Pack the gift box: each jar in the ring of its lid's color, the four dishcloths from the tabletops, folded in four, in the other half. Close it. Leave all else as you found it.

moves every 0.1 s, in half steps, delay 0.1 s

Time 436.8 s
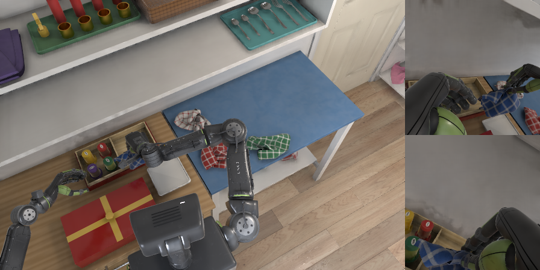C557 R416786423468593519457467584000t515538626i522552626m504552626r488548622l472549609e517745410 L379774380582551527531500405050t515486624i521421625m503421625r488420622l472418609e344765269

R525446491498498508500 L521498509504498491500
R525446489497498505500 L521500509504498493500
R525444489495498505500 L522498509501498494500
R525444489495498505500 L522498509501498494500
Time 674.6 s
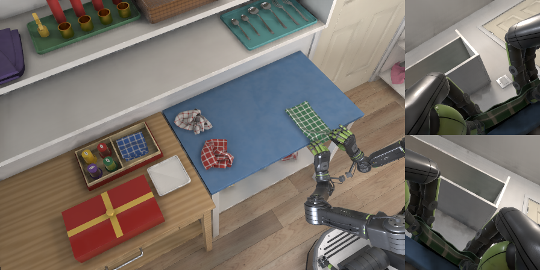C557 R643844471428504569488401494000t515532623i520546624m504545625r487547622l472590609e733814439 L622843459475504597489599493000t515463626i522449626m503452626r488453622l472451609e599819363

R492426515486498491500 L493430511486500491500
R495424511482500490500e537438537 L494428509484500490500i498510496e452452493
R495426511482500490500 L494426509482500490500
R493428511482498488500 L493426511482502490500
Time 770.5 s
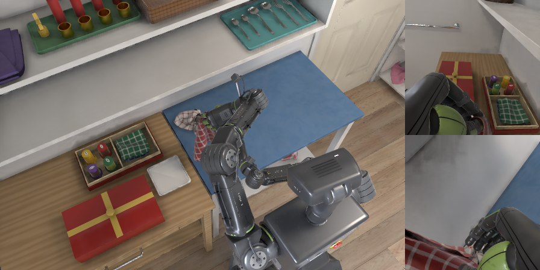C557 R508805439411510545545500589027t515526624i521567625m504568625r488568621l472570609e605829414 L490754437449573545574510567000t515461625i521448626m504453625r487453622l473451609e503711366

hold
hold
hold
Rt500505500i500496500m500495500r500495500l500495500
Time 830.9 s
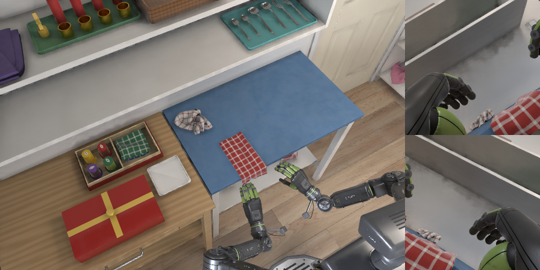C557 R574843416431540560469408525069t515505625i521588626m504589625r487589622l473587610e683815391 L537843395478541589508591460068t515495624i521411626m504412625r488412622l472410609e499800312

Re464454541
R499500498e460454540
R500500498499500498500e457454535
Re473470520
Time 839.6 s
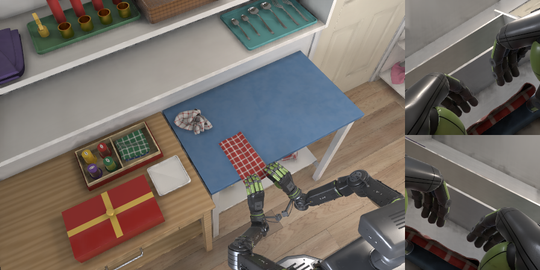C557 R561848423426500568490401490042t515516625i521573626m504573626r488573622l473591609e650817392 L541848413474500597487599496041t515482625i521426626m504427625r488427622l472425609e521819323

R500502500t500504500i500494500m500494500r500495500 L499502498t500495500i500506500m500505500r500505500l500505500
R502502499t499505500i500494500m500494500r500495500 L500502498t500495500i500506500m500505500r500505500l500505500
R502502499t499505500i500494500m500494500r500495500 L500502498t500495500i500506500m500505500r500505500l500505500
R502502500t500505500i500494500m500494500r500495500 L500502500t500495500i500506500m500505500r500505500l500505500
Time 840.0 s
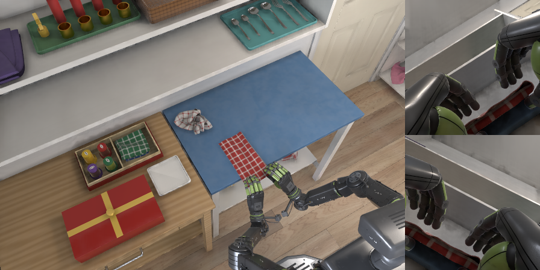C557 R561849423426500568490401490030t515521625i521566626m504565626r488567622l473591609e649818392 L541849413474500597487599496029t515477625i521433626m504434625r488433622l472432609e522820323

R500502500t500505500i500494500m500494500r500495500 L500502500t500495500i500506500m500505500r500505500l500506500
R500502500t500505500i500494500m500494500r500494500 L500502498t500495500i500506500m500505500r500505500l501506500
R502502500t500505500i500494500m500494500r500494500 L500502498t500494500i500506500m500505500r500505500l501506500
R502502499t500505500i500494500m500494500r500494500 L500502498t500495500i500507500m500505500r500505500l500506500
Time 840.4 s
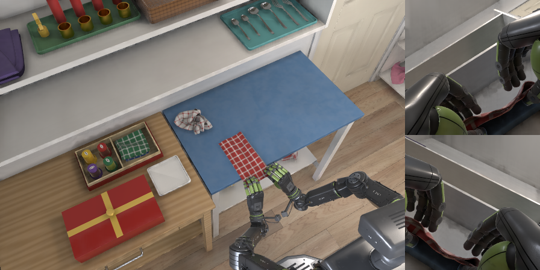C557 R561850424426500568490401490018t515526625i521560626m504559626r488562622l473590609e649819391 L541850413474500597487599496018t515472625i521439626m504439625r488439622l472438609e523820323

R502502499t500505500i500493500m500494500r500494500 L500502498t500494500i500507500m500506500r500505500l500505500
R502502500t500505499i500493499m500494499r500494500 L499502498t500494500i500507499m500506500r500506500l500505500
R500502500t500505499i500493498m500494499r500494500 L499502498t500494500i500508498m500506500r500506500l500506500
R500502498t500505500r500494500 Lt500493499m500506499r500506500l500506500
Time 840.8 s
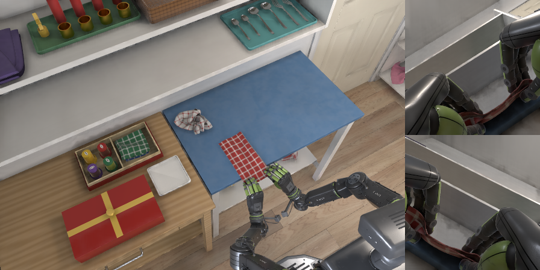C557 R561851424426500568490401490003t515533625i521551626m504551626r488553622l472590609e649819390 L541851413474500597487599496004t515466625i521447626m504446626r488446622l472445609e523821323

Lt500491499m500506499r500505500
Rt500505500 Lt500493499i499502499m500503499
Rt500505499i499499500 Lt501489497i499505498
Rt501511496i499495498m501496498 Lt501483494i499509496m501505497
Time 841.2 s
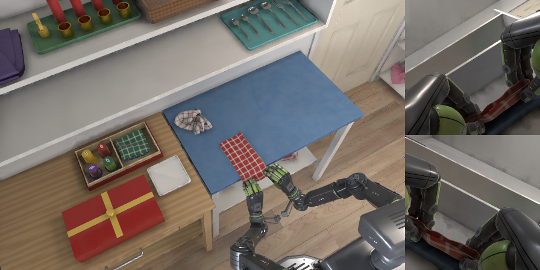C557 R561851424426500568490401490000t515534625i521549625m504549626r488548622l472591609e648820390 L541852413474500597487599496000t515464626i522449626m504450626r488452622l472451609e523821323

Rt501516494i499492497m501494497 Lt502479493i499511496m501507497
Rt501518494i499491496l500499500
hold
Ri499492497
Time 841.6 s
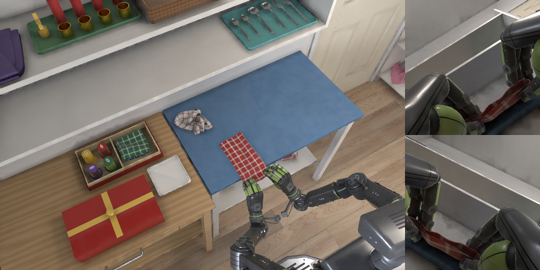C557 R561851424426500568490401490000t515534625i521549625m504548626r488547622l473590609e648820390 L541852413474500597487599496000t515464626i522451625m504450627r488453622l472451609e523821323

Rl500499500
Rl500498501
L500498500
hold
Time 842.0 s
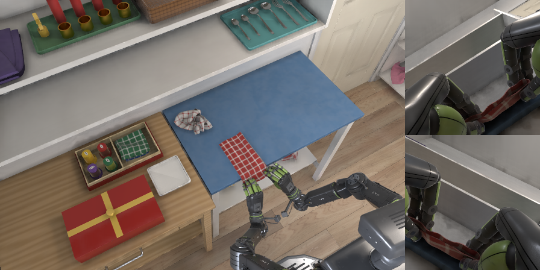C557 R561851424426500568490401490000t515534625i521549625m504548626r488547622l472589609e648820390 L541852413474500597487599496000t515464626i522450625m504450627r488453622l472451609e523821323

Rl500501500
Rl500502499
hold
hold
hold
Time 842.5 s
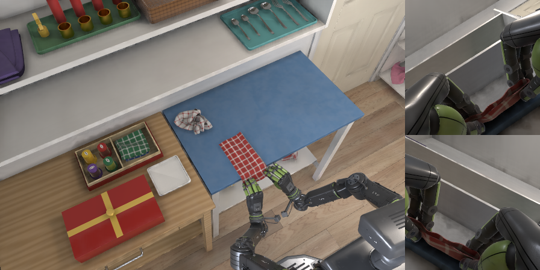C557 R561851424426500568490401490000t515534625i521549625m504548626r488547622l473587610e648820390 L541852413474500597487599496000t515464626i522450625m504450627r488453622l472451609e524821323

hold
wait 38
R500482500498502500500 L499482498
R498464501497504497500 L498464500496502499500
R497446505495504497500e522462536 L497446503493506496500
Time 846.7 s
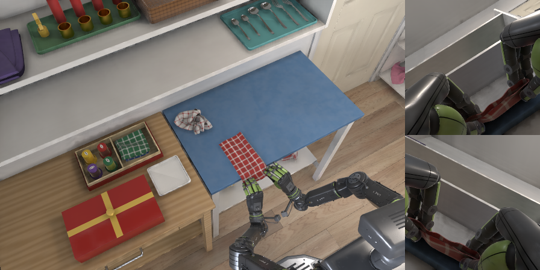C557 R561849424427501568490401491000t515534625i521549625m504548626r488547622l472588610e649819391 L540850413474501597487599496000t515464626i522450625m504450627r488453622l472451609e522820322

R496436507491504494500e526454539 L495434505491506496500
R496432509487504493500e532450538 L494428507487504493500
R496428509483502492500 L494426509484504490500e448442494
R496426509482502490500 L494426509482502490500
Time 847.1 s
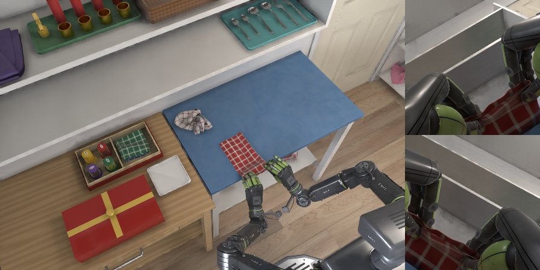C557 R560836426430510570485401500000t515534625i521549625m504548626r488547622l472588610e655810399 L539836415478511597492599487000t515464626i522450625m504450627r488453622l472451609e511811321

R496424509482500490500 L493426511481500492500
R494426509482498490500 L493426511481500492500
R493426511482498490500e526444522 L494426509482502490500e465444490
R496426509482500490500e522442521 L494426509482502490500e469442493
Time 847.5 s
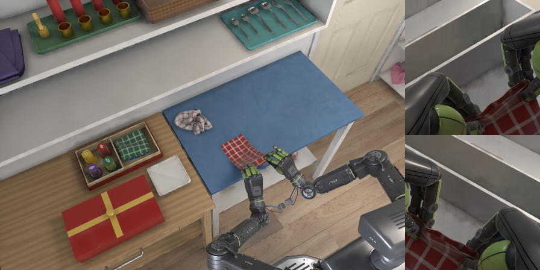C557 R558822428431526568477404514000t515534625i521548625m504548626r488547622l472588610e662799405 L538822417479526594499596473000t515464626i522450625m504450627r488453622l472451609e502799318

R496426507482500490500e518446519 L496426509481500492500e475446492
R497428505484500490500e517448514 L497428505483500492500e479450493
R497428505485500492500e514448511 L497428503485500492500e481448494
R497426503485500492500e512448511 L497426503485500492500e485448494
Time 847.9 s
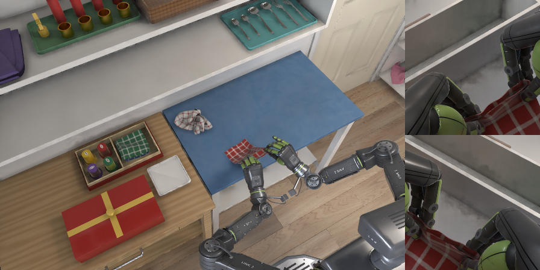C557 R557807430434540564470408526000t515534625i521548625m504548626r488547622l472588609e667787409 L537807419482539590506592461000t515464626i522450625m504450627r488453622l472451609e496787316

R500426502485500492500e512446509 L499426504485500492500e485444494
R500428502485500492500e511442507 L500426502485500492500e488444497
R500426500485500492500e507440506 L500426500485500492500e493446496
R503428497488500491500e508442502 L501430496485500492500e491442494
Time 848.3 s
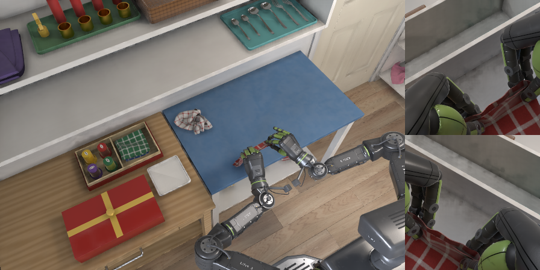C557 R557794431436549559466413535000t515534625i521548625m504548626r488547622l472588609e669775411 L536794420484549586511587453000t515464626i522450625m504450627r488453622l472451609e493775315

R503428495488500491500 L501428494487500493500
R504430491487500493500e507442497 L504428491487500493500
R507434487487500493500e509440496 L507434489487500495500
R507442487489500493500e507450496 L507442487489500495500
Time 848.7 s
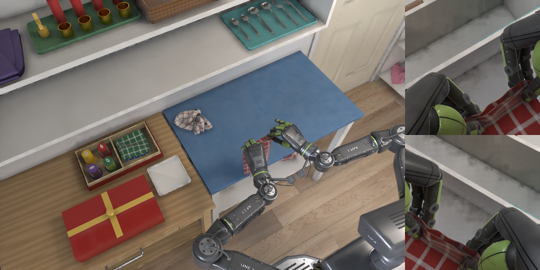C557 R557778430440559553460419544000t515534625i521548625m504548626r488547622l472588609e671763411 L537778419488559580516581443000t515464626i522450625m504450627r488453622l472451609e492764314

R507450489493500496500e503462495 L507450487493500496500
R506464491495500497500e505470495 L504464491495500497500
R506476493495500497500 L503478495495500497500
R503486497 L501486496
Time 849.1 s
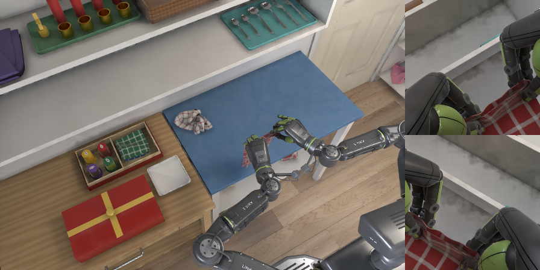C557 R559769428442564550458424549000t515534625i521548625m504548625r488547622l472588609e672754410 L538769417490564576519577439000t515464626i522450625m504450627r488453622l472451609e492755312

hold
hold
hold
hold
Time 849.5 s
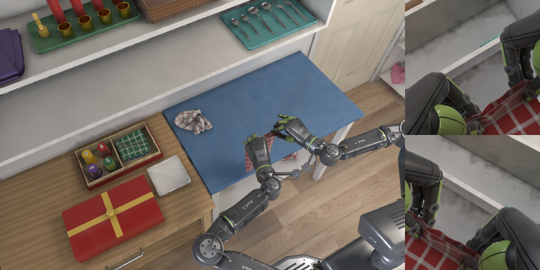C557 R559768428442565549457424549000t515534625i521548625m504548625r488547622l472588609e672752410 L538768416490564576519576438000t515464626i522450625m504450627r488453622l472451609e492754312

B503503500
B508511500
L498498500 B514521500
R490500498 B520529500
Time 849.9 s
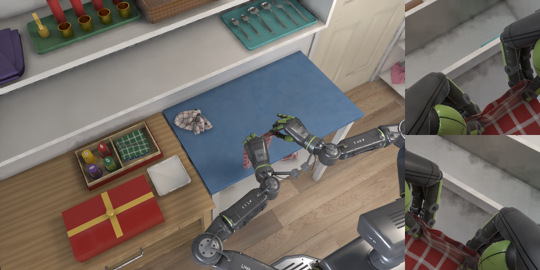C557 R557768428441564549458424549000t515534625i521548625m504548625r488547622l472588609e670752410 L536767417490564576519576438000t515464626i522450625m504450627r488453622l472451609e490754312

B527537501
B531544501
R500498500 B535550501
B537552501
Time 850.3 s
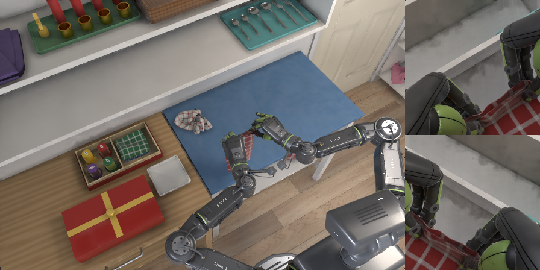C557 R535768431442565549457424549000t515534625i521548625m504548625r488547622l472588609e651752412 L514768420490564576519576438000t515464626i522450625m504450627r488453622l472451609e471754314

B539554501
B539555501
B537553501
B536551501
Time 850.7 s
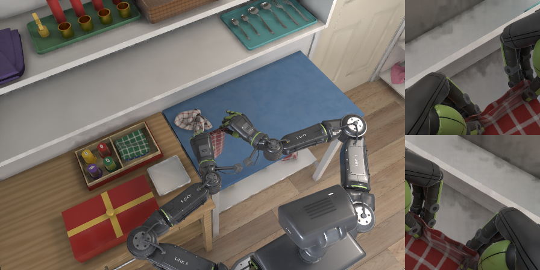C557 R509768434442565549457424549000t515534625i521548625m504548625r488547622l472588609e623752416 L489768423490564576519576438000t515464626i522450625m504450627r488453622l472451609e443754318

B532545501
B528539500
B523532500
B517524500
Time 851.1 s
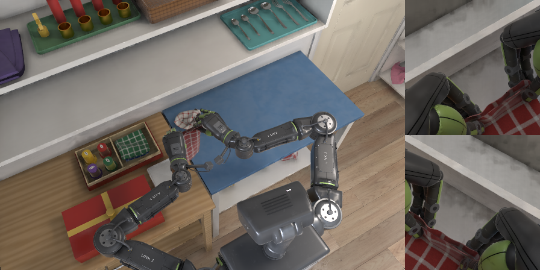C557 R482768437442565549457424549000t515534625i521548625m504548625r488547622l472588609e599752419 L462768426490564576520576438000t515464626i522450625m504450627r488453622l472451609e419754320

B510515501
B504507500
B504509500
B508519500
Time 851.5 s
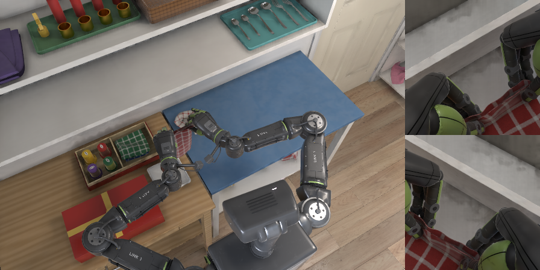C557 R476768437442565549457424549000t515534625i521548625m504548625r488547622l472588609e590752420 L456768426490564576520576438000t515464626i522450625m504450627r488453622l472451609e410753322

B513534500
B517545500
B521553500
B522556501
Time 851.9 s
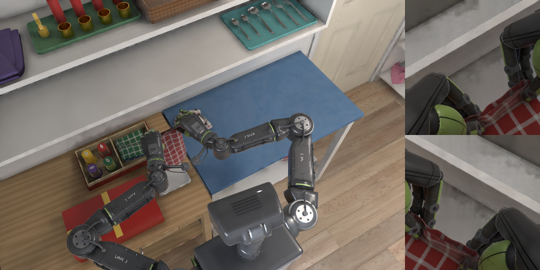C557 R460768436441565549457424549000t515534625i521548625m504548625r488547622l472588609e575752419 L439768424489564576520576438000t515464626i522450625m504450627r488453622l472451609e397754319

B521555500
B519550500
B516540500
B512529500
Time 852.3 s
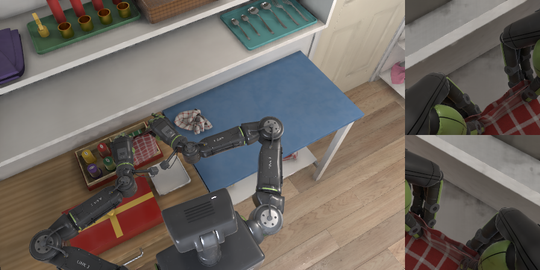C557 R434768432442565549457424549000t515534625i521548625m504548625r488547622l472588609e551752416 L414768421490564576520576438000t515464626i522450625m504450627r488453622l472451609e372754317

B506516500
hold
hold
hold
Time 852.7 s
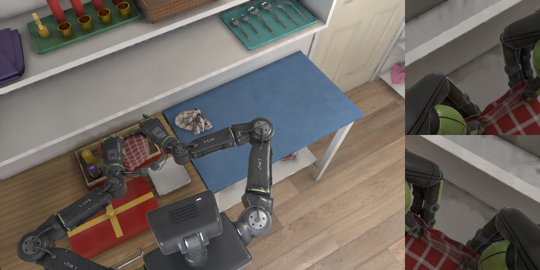C557 R429768432442565549457424549000t515534625i521548625m504548625r488547622l472588609e543752415 L408768421489564576520576438000t515464626i522450625m504450627r488453622l472451609e363753316

hold
L490502498
hold
hold
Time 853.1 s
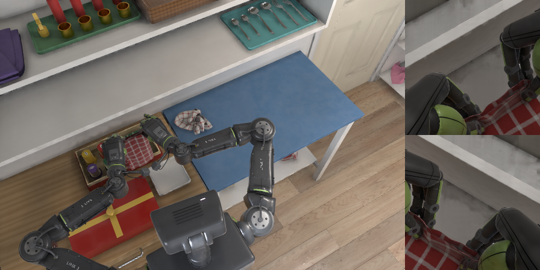C557 R429768432441565549457424549000t515534625i521548625m504548625r488547622l472588609e542752415 L409768421489564576520576438000t515464626i522450625m504450627r488453622l472451609e363754316

hold
hold
hold
R500498498
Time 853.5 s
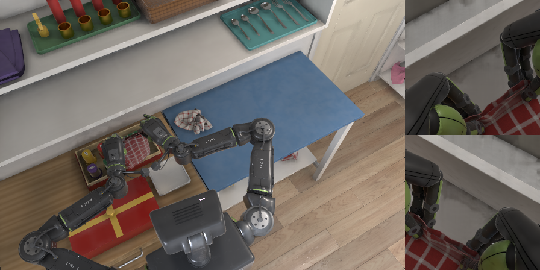C557 R429768432441565549457424549000t515534625i521548625m504548625r488547622l472588609e542752415 L409768420489564576520576438000t515464626i522450625m504450627r488453622l472451609e363754315

hold
hold
hold
hold
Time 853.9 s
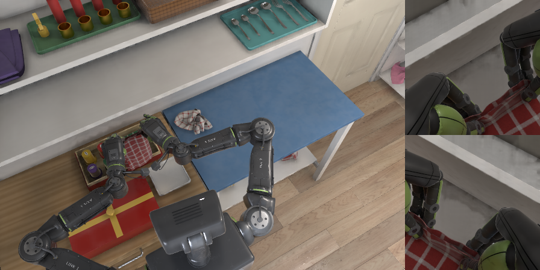C557 R429768432441565549457424549000t515534625i521548625m504548625r488547622l472588609e542752415 L409768421489564576520576438000t515464626i522450625m504450627r488453622l472451609e363754316

hold
hold
hold
hold
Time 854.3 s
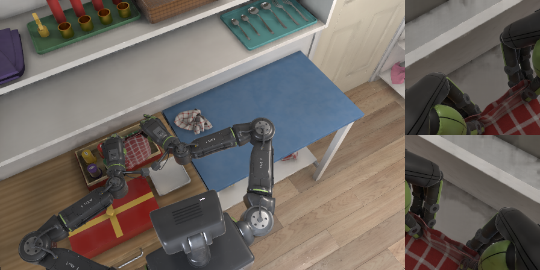C557 R429768432441565549457424549000t515534625i521548625m504548625r488547622l472588609e542752415 L409768421489564576520576438000t515464626i522450625m504450627r488453622l472451609e363754316

hold
hold
hold
hold
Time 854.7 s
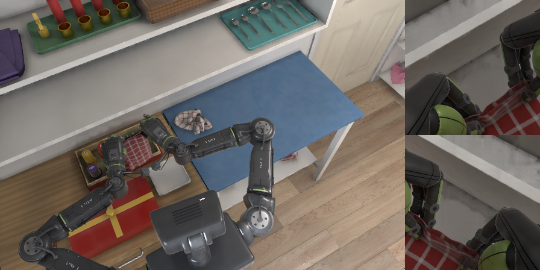C557 R429768432441565549457424549000t515534625i521548625m504548625r488547622l472588609e542752415 L409768421489564576520576438000t515464626i522450625m504450627r488453622l472451609e363754316

hold
hold
hold
hold
hold
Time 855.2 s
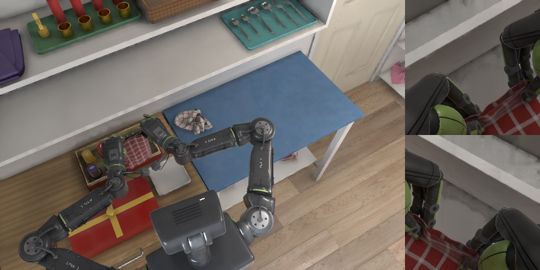C557 R429768432441565549457424549000t515534625i521548625m504548625r488547622l472588609e542752415 L409768421489564576520576438000t515464626i522450625m504450627r488453622l472451609e363754316

hold
hold
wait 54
R497500505500504500500 L496500509500504500500
R493502513498508500500 L489502520500508500500
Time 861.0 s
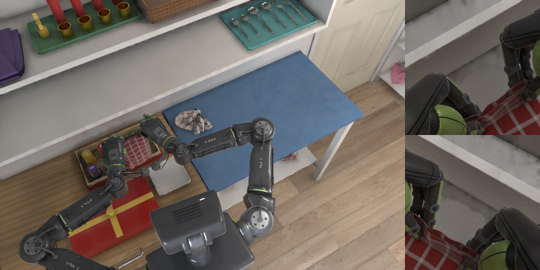C557 R429768432441565549457424549000t515534625i521548625m504548625r488547622l472588609e542752415 L409768421489564576520576438000t515464626i522450625m504450627r488453622l472451609e363754316

R490504518498510500500 L484504525498510500500
R489504520500510500500 L486504525498512500500
R492506519500510500500 L486506525498510500500
R492506517498510500500 L486506524500510500500
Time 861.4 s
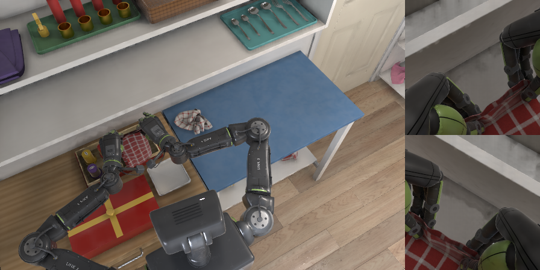C557 R427769436445565552460425552000t515534625i521548625m504548626r488547622l472588609e538753415 L406769426495565576515575436000t515464626i522450625m504450627r488453622l472451609e363755315

R492506517498510500500 L488506524500510500500
R492508519498510500500 L488508526498510500500
R492510519498510500500e477500501 L488510526498510500500e504500509
R492514517498510500500 L489512522498508500500
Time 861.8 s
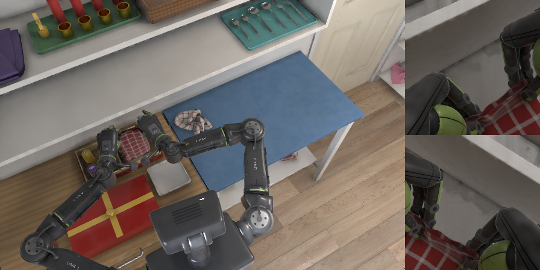C557 R425771440449566555464426556000t515534625i521548625m504548626r488547622l472588609e534754416 L403771432501566575511574434000t515464626i522450625m504450627r488453622l472451609e363757316

R492516515 L491516521498506500500
R492522515498502500500 L494522517497504497500
R494522515496500499500 L494524515
R494522515496500499500 L494522515496500499500
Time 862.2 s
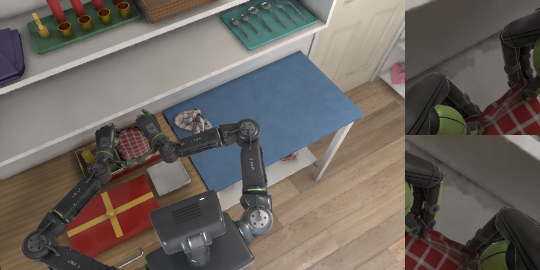C557 R423775444452567556466427559000t515534625i521548625m504548626r488547622l472588609e530756416 L401775437505568573508573432000t515464626i522450625m504450627r488453622l472451609e364758318

R494520517494500499500 L494518517494498499500
R491516522494498499500 L493514521494496499500
R490510524494496499500e496496499 L491510522496496499500
R490506526495496497500e496494499 L491506522494496499500
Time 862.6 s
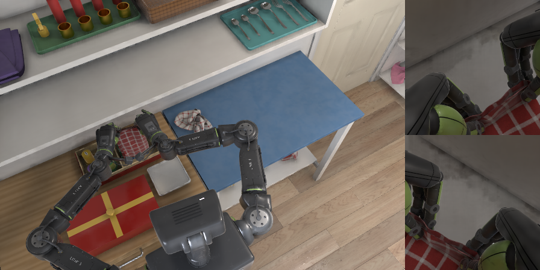C557 R421780448453570553465429562000t515534625i521548625m504548626r488547622l472588609e529758416 L399780441505570571510570430000t515464626i522450625m504450627r488453622l472451609e365759321

R490502526497496497500e490500500 L491504522494496499500
R488502526496496499500e492504500 L490502524494496499500
R487504528494496499500e490504500 L490504524494496499500
R489504528494496499500e488500499 L490504524496496499500
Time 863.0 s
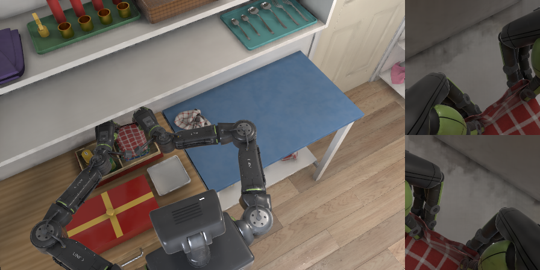C557 R418782454452573549462432563000t515534625i521548625m504548625r488547622l472588609e527757416 L396782446504573568513567427000t515464626i522450625m504450627r488453622l472451609e368757326

R490506526494496499500 L491506522497496497500
R490506526494496499500 L491508522495496497500
R488510524494496499500 L489510522494496499500
R488512524496496499500 L491512521496496499500
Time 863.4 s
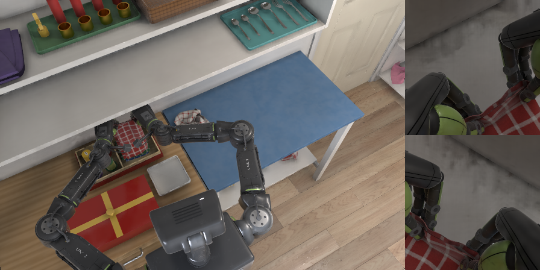C557 R415784460452576544459436565000t515534625i521548625m504548625r488547622l472588609e525757416 L394784452504575565516564425000t515464626i522450625m504450627r488453622l472451609e371756330

R490514524497496497500 L491514521496496499500e519494523
R491514522497496497500 L493514521494496499500
R491514522496496499500 L491512521496496499500
R493516523496496499500 L492514519497496497500
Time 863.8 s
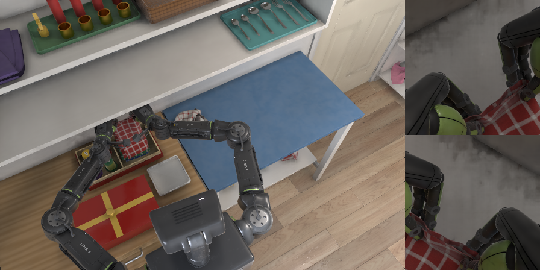C557 R412787466452578540456439566000t515534625i521548625m504548625r488547622l472588609e522759416 L391787457503578563519561423000t515464626i522450625m504450627r488453622l472451609e375754335

R491516522496498499500 L492518517494496499500
R491518521496498499500 L494518517496496499500
R492520519497498497500 L494520517496496499500
R492520517497496497500e474500496 L494522515497496497500
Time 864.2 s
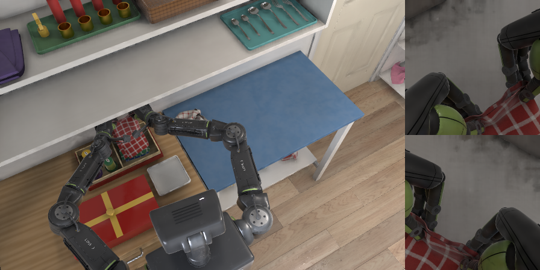C557 R410791471452580537454442567000t515534625i521548625m504548625r488547622l472588609e518760415 L389791461502580560522558422000t515464626i522450625m504450627r488453622l472451609e378755339

R492520517496496499500e477500495 L494520515
R494520517496498499500 L494522515496498499500
R492524515496498499500 L493524513496496499500
R494522515498498500500 L495518513497496497500
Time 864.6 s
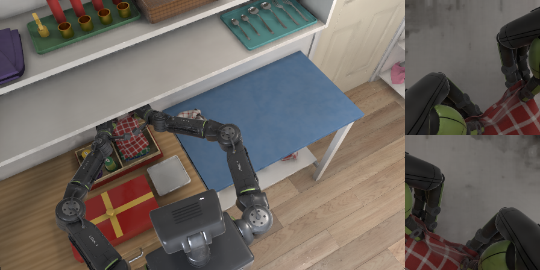C557 R408797475452582533451444567000t515534625i521548625m504548625r488547622l472588609e514761414 L388797465502582558524556421000t515464626i522450625m504450627r488453622l472451609e382757343

R495524513499498498500 L495526511
R495524511499498498500 L498524510498498500500
R496524509498498500500 L497524505
R499520506498498500500 L499518504498498500500
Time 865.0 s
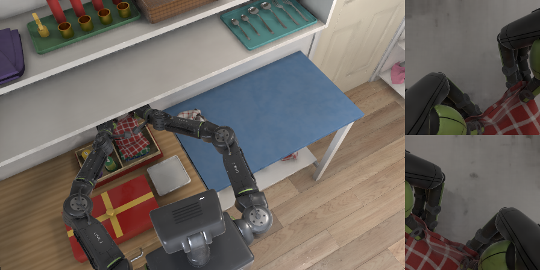C557 R407802478453583531449446567000t515534625i521548625m504548625r488547622l472588609e509763413 L386802468502583556527554420000t515464626i522450625m504450627r488453622l472451609e386760347

R500508502 L500510500
hold
R503498497
hold
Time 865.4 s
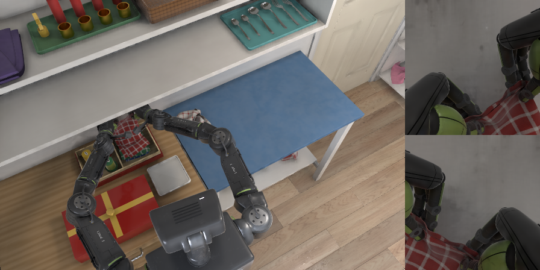C557 R406805480453583529448447567000t515533625i521548625m504548625r488547622l472588609e507764413 L386805469502583555528553420000t515464626i522450625m504450627r488453622l472451609e387761348

hold
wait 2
R503498495 L503498495
hold
hold
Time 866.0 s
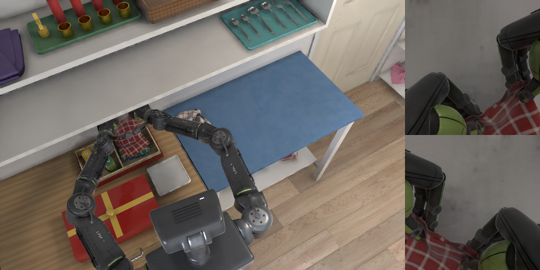C557 R406805480453583529449447567000t515533625i521548625m504548625r488547622l472588609e508765413 L386805469502583555528553420000t515464626i522450625m504450627r488453622l472451609e387761348

hold
L501500496
hold
L501498496
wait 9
